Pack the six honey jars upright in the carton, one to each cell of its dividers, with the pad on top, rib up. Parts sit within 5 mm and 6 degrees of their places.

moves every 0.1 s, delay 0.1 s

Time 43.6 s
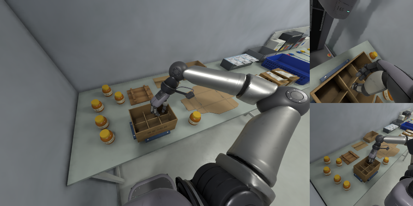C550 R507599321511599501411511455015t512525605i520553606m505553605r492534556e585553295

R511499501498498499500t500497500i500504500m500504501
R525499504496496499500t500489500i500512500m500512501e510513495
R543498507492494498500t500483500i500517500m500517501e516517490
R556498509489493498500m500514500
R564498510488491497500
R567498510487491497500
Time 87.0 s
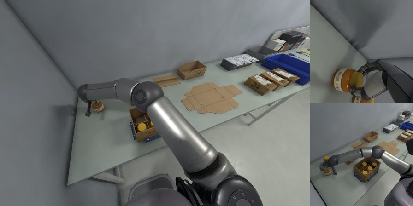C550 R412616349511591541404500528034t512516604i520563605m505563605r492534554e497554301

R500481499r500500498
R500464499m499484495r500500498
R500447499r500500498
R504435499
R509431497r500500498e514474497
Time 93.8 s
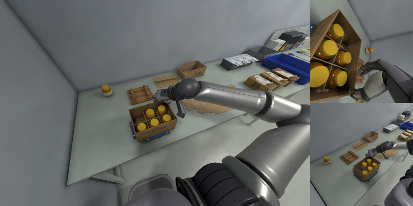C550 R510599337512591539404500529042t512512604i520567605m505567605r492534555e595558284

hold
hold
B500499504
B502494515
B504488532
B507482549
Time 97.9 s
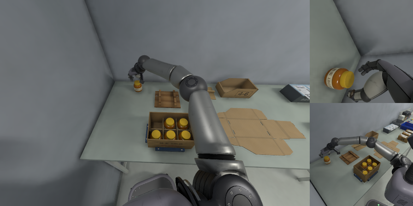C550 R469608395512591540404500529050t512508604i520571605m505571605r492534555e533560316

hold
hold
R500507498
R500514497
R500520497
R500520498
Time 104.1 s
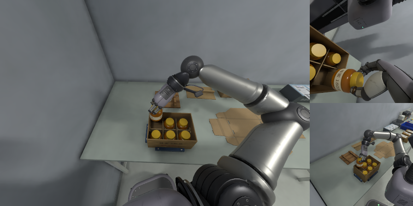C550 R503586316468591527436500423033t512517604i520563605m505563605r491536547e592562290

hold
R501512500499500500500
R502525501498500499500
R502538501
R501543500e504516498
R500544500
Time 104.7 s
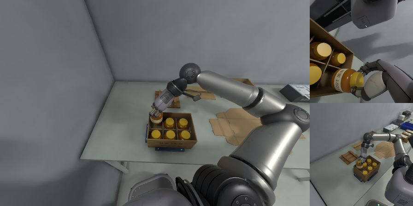C550 R504596317469592525436500423033t512517604i520563605m505563605r491536547e593565289

R500542499
R500538499
R500534499
R499528499
R499521499
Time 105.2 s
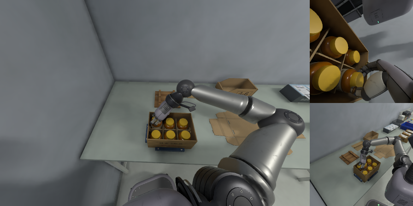C550 R504610317469592525436499423033t512517604i520563605m505563605r491536547e594569289

R499512499
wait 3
R499500499t502516497i499492499m500492498
Rt501500500i500500501m500499500
Rt500499500i500501500m500501500
Rt500498500i500503500m500503500
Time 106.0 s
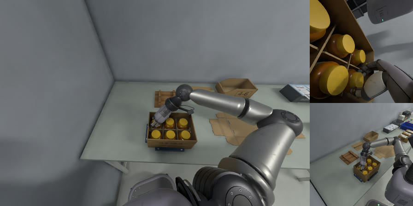C550 R504615317469592525436500423036t511515604i520563606m505564606r491536547e594570289

Rt500497500i500504500m500504500
hold
Ri500501500m500501500
Rt501498500r500499504
R499493500t501499500
R499481500t501500500r500499504
R502466502500502500500r501499505
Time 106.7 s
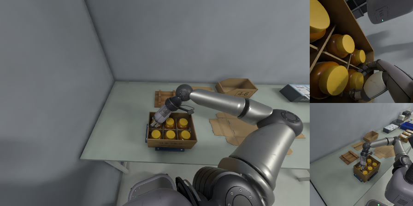C550 R504614317469592525436500423043t512511604i520567605m505567605r491535550e594570289

R506453505500505499500
R512454511499511498500
R518466517498516498500
R523482522497521498500r500500501
R526492525497523498500
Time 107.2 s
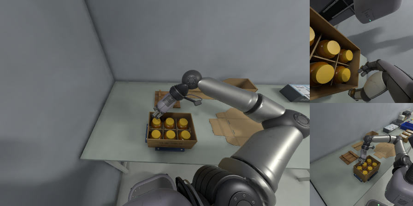C550 R508599321474592528427500432043t512511604i520567605m505567605r492534555e595567287

R527497525497524497500
R527499525496524497500
R527500525496524497500
R527500526496524498500
R527500526496524498500
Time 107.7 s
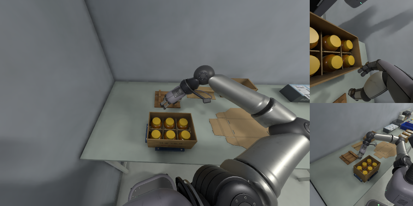C550 R521598332488595529407500463043t512511604i520567605m505567605r492534555e599570281

R527499526496524499500
R527499526496524499500
R527499526496524499500
R527499526496524499500
R527499526496524500500
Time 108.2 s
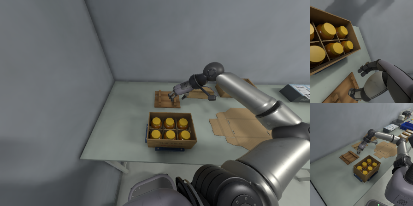C550 R531598342498596526400500492043t512511604i520567605m505567605r492534555e600571279

R527499526496524500500
R527500526496524500500
R528500526496524500500
R528500526496524501500
R528499526497524501500
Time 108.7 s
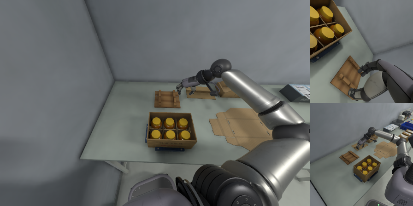C550 R543598353505598520403500526043t512511604i520567605m505567605r492534555e600571279

R527499526497524501500
R527499526497524501500
R528499526497524502500
R528499526497524502500
R528499526497524503500
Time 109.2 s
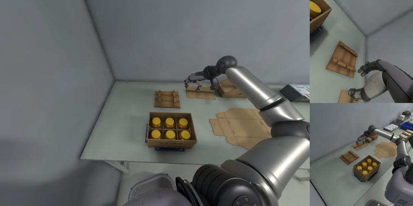C550 R555598363508599512418500557043t512511604i520567605m505567605r492534555e599570280

R528500526497524503500
R528500526497524503500
R528500526497524503500
R529499526498524503500
R529499526498524503500
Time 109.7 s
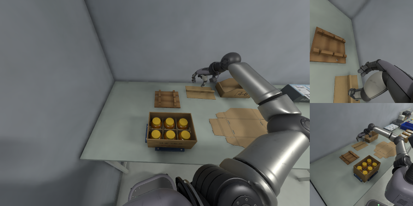C550 R566598374506600505441500581043t512511604i520567605m505567605r492534555e597568283

R529499526498524503500e490497515
R527501525499524503500
R526504524499524503500
R524511521500524503500
R521520518500524503500
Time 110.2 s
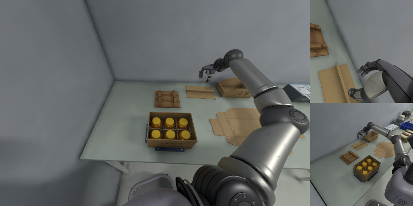C550 R578599384502600501471500596043t512511604i520567605m505567605r492534555e593566289

R516530514500523502500
R509539508500521501500
R505543504500518500500
R501541501500515500500
R500531500501511500500
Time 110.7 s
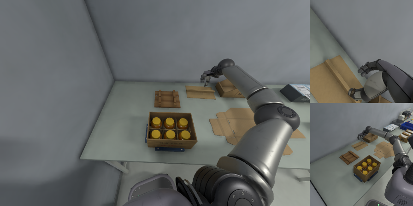C550 R583614389500600500503500600043t512511604i520567605m505567605r492534555e592568292

R499518499
hold
R499501498500501500500
R499500499
hold
R499501500t500504500i500496500m501495500
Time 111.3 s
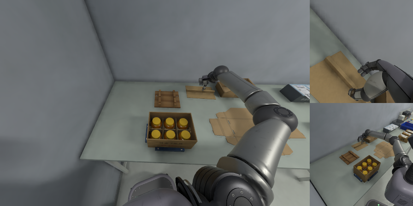C550 R583619389500600500509500600043t512511604i520567605m505567605r492534555e592569292

R500509500t500510500i500495500
R501518500t500505500i500495500m500495500
R501524500t500504500i500494500m500494500
R500523500t500503500i500495500m500495500
R499516499m500496500
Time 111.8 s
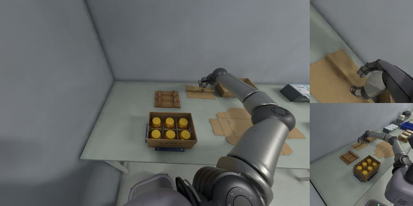C550 R584624389500600500509500600030t512518604i520561606m505561606r492534555e591570292

Rt500502500
Rt501506499i500496499m500496499r500500499
Rt500501500i500499500m500499500r499500500
hold
Rr500500501
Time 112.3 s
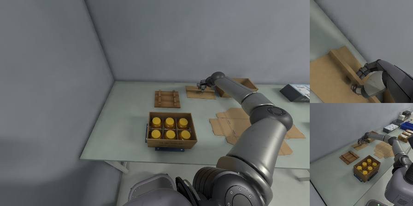C550 R583628389500600500509500600023t513521604i520557605m505557605r492534556e591571293

Ri500501500m500501500
hold
hold
R499498499
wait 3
Rt500505500i498498500m499498500
R500499500t500504500
Rt500504500i499498500m499498500
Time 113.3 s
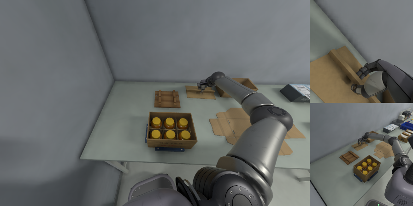C550 R583628389500600500509500600020t513523604i519556605m505556605r492534556e591571293

Rt500505500i500498500m499497500
R499499499t501505500i500498500
Rt501505500i500498500m499497500
Ri500498500m499497500
Ri500498500
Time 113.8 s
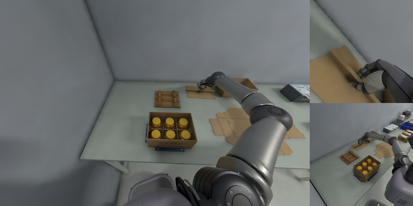C550 R584628389500600500509500600011t513529605i518553605m503553605r492534556e591571293

Rt500503499i500498500
Rt500505499i500498500m500497500
Rt500506498
Rt500507498i499498500
Rt499508498
hold
R499493499
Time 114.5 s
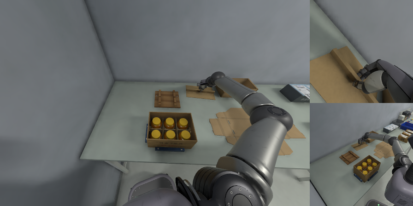C550 R584627389500600500509500600008t513531605i518553606m503552606r492534556e591571293

R499482499
R499466500
R499450500
R499440499e501490497
R499435499
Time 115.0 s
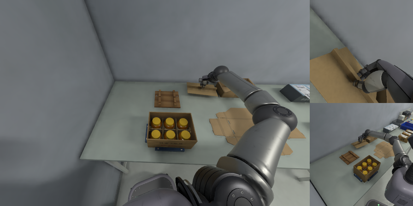C550 R583617389500600500509500600008t513532605i517553606m503552607r492534556e591569292

R499440499
R499449499
R499464499
hold
hold
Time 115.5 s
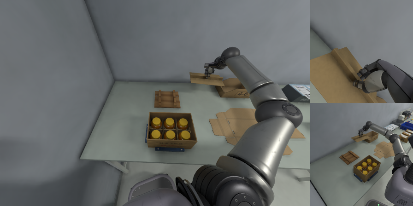C550 R583596389500600500509500600008t513532605i517553606m503552607r492534556e591564292

hold
hold
B499500500
B492497500
B478492500
B463486500
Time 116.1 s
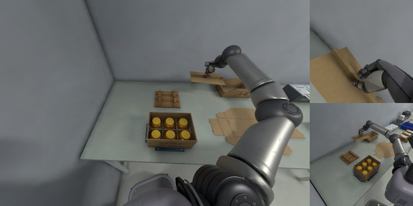C550 R584596389500600500509500600008t513532605i517553606m503552607r492534556e591564292

B452482500
B447480499
B448480499
B456483500
B469488500
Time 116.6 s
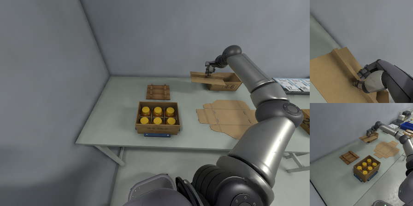C550 R584595389500600500509500600008t513532605i517553606m503552607r492534556e590564293

B485494500
hold
hold
hold
hold
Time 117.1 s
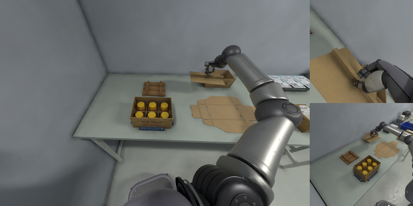C550 R583596389500600500509500600008t513532605i517553606m503552607r492534556e590564292

hold
hold
hold
R489499493
R477499485
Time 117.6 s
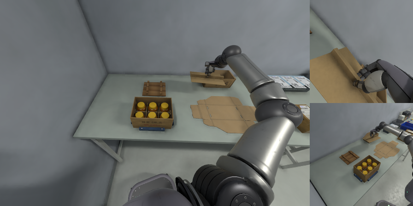C550 R584596389500600500509500600008t513532605i517553606m503552607r492534556e590564292

R462500475501499500500
R451500468
R444500464501499500500
R441501462501499500500
R440501462501499500500
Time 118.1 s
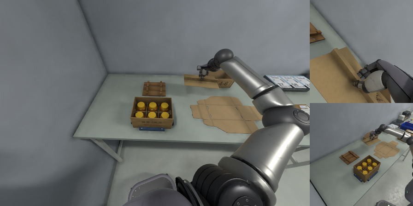C550 R569596380500600501508499600008t513532605i517553606m503552607r492534556e594565287

R440501461
R440500461501499500500
R440500461501498500500
R440500462
R440501462e489493514
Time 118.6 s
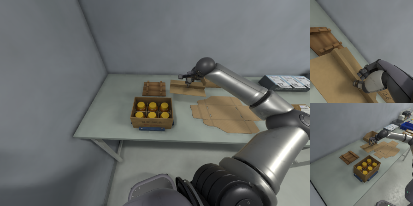C550 R546596365500600503507497600008t513532605i517553606m503552607r492534556e596565286

R440501462500499500500
R440501462501499500500
R440501462
R440501461501499500500
R441501462501498500500
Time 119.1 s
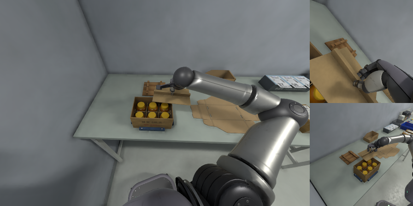C550 R522597350500600504505496600008t513532605i517553606m503552607r492534556e589561293

R443501463
R451500469e464483523
R461500475e469488519
R476500484
hold
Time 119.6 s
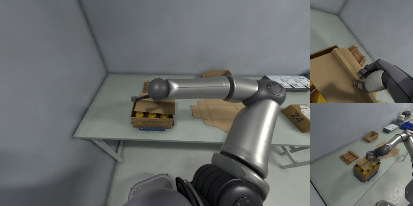C550 R501597336501600506504494600008t513532605i517553606m503552607r492534556e575552303

hold
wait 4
R499500500
hold
hold
R499503499501496500500
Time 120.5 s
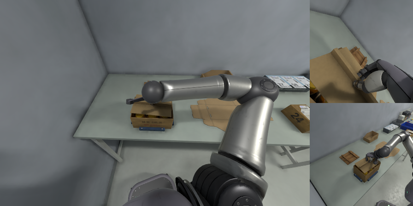C550 R498598334500600505504495600008t513532605i517553606m503552607r492534556e573552304

R500507498502493500500
R500513498502493500500
R500516498501495500500
R499518499
R499518499
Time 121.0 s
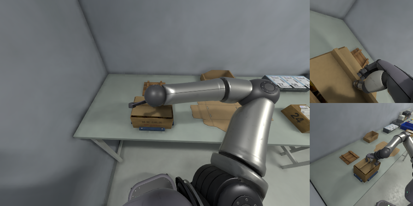C550 R498601334500600507497493600008t513532605i517553606m503552607r492534556e574554304

R500517499500499500500
R500515499
R500510499
hold
hold
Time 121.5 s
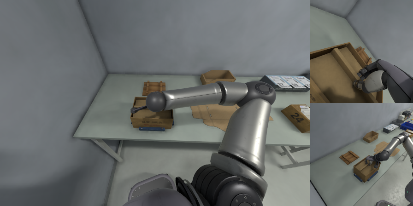C550 R498608334500600507495493600008t513532605i517553606m503552607r492534556e575556304

R499500499
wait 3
R499499500t499499500i500498500m500498499
R499498500t499500500i500499500m500499500
R499497500t500499500i500501500m500501500
Rt500499500i500503500m500503500
R499494499t500498500i499504500m500504500
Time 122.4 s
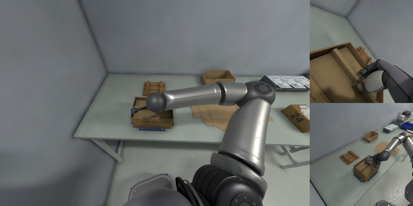C550 R498608334500600507495493600011t512530605i518554607m503553607r492534556e575556304

R499490499t500496500i499505500m499505500
R499479499t500487500i500510499m500510499
R499467499t500480500i502516499m501516499
R499453499t500474500i502522499m502522499e502485493
R499445499t500479499i502517499m502518499e501484493
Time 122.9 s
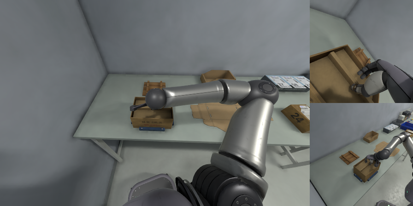C550 R498602334500600507495493600032t512519605i517564606m502563606r492534556e575554303

R499448499
R499458499m501504499
R499474499i501500500m501501500
hold
hold
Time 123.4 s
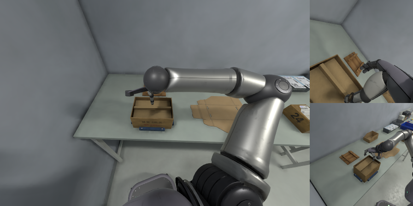C550 R498584334500600507495493600070t512498604i519581605m505581605r492534556e575548301

hold
hold
hold
hold
hold
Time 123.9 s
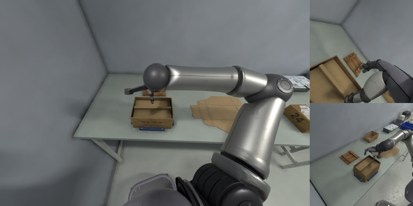C550 R498583334500600507495493600070t512498604i520581605m505581605r492534556e575547301

hold
hold
hold
hold
hold
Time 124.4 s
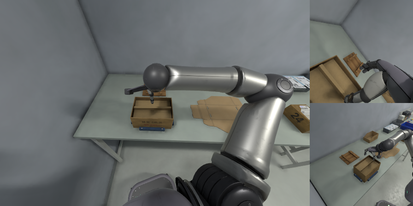C550 R498583334500600507495493600070t512498604i520581605m505581605r492534556e575547301

done
